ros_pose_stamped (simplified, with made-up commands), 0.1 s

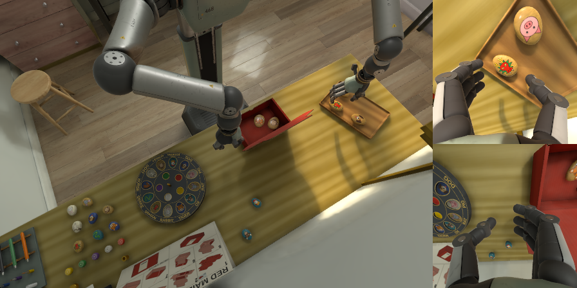R 528 -201 170, 0 0 -100, -1 100 0, 31, tips 0 -25 145, 23 24 147, 0 23 147, -23 24 147. L 571 405 81, -2 -1 -100, 59 81 -1, 75, tips 0 47 145, 23 -46 147, 0 -46 146, -23 -46 146. Base. Camera 774 -354 976, -31 13 -94, 48 88 -4
right_pose: {position: {x: 0.5279, y: -0.2011, z: 0.1699}, orientation: {x: 0.005, y: -1.000, z: 0.002, w: 0.001}}
right_gripper: {position: 0.0308}
right_thumb: {thumb_x: 0.0000, thumb_y: -0.0253, thumb_z: 0.1451}
right_index: {index_x: 0.0230, index_y: 0.0235, index_z: 0.1470}
right_middle: {middle_x: 0.0000, middle_y: 0.0232, middle_z: 0.1468}
right_ring: {ring_x: -0.0230, ring_y: 0.0236, ring_z: 0.1466}
left_pose: {position: {x: 0.5706, y: 0.4049, z: 0.0814}, orientation: {x: -0.308, y: -0.951, z: 0.006, w: 0.007}}
left_gripper: {position: 0.0754}
left_thumb: {thumb_x: 0.0000, thumb_y: 0.0474, thumb_z: 0.1446}
left_index: {index_x: 0.0230, index_y: -0.0458, index_z: 0.1466}
left_middle: {middle_x: 0.0000, middle_y: -0.0457, middle_z: 0.1464}
left_ring: {ring_x: -0.0230, ring_y: -0.0458, ring_z: 0.1463}
base: {forward: 0.0000, left: 0.0000, turn_left: 0.000}

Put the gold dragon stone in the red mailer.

right_pose: {position: {x: 0.5280, y: -0.2010, z: 0.1699}, orientation: {x: 0.005, y: -1.000, z: 0.002, w: 0.001}}
right_gripper: {position: 0.0307}
right_thumb: {thumb_x: 0.0000, thumb_y: -0.0251, thumb_z: 0.1453}
right_middle: {middle_x: 0.0000, middle_y: 0.0228, middle_z: 0.1467}
right_ring: {ring_x: -0.0230, ring_y: 0.0235, ring_z: 0.1466}
left_pose: {position: {x: 0.5717, y: 0.4045, z: 0.0772}, orientation: {x: -0.446, y: -0.895, z: 0.005, w: 0.008}}
left_gripper: {position: 0.0761}
left_thumb: {thumb_x: 0.0000, thumb_y: 0.0479, thumb_z: 0.1446}
left_ring: {ring_x: -0.0230, ring_y: -0.0461, ring_z: 0.1463}
base: {forward: 0.0000, left: 0.0002, turn_left: 0.000}
